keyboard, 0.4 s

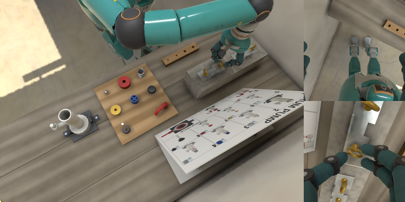R 249 577 375, 1 100 0, -75 1 66, 18, tips 0 -18 146, 12 17 147, -12 17 147. L 272 392 652, 0 100 0, -61 0 -80, 126, tips 0 75 145, 12 -74 147, -12 -74 147. Camera 1568, -1 93 36, 100 1 0

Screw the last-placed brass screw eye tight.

R> f7 q34
